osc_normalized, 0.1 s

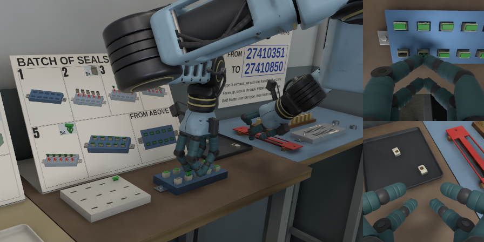R 324 -286 88, 61 -46 -64, -60 -80 0, 37, tips 19 -26 111, 19 27 111, -19 17 131, -19 -17 131. L 365 -14 55, 0 0 -100, -28 -96 0, 0, tips 18 7 131, 19 -8 132, -19 -6 130, -19 6 131. Base. Camera 2 727 394, 46 -84 -27, -86 -50 8

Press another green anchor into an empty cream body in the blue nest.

[0.000, 0.000, 0.000, 0.000, 0.000, 0.000, 0.35, 0.000, 0.000, 0.000, 0.000, 0.000, 0.000, 0.000, 0.000, 0.000, 0.000, 0.000, 0.000, 0.000, 0.000, 0.000, 0.000, 0.000, 0.000, 1.00, 0.000, 0.000, 0.000, 0.000, 0.000, 0.000, 0.000, 0.000, 0.000, 0.000, 0.000, 0.000, 0.000, 0.000, 0.000]
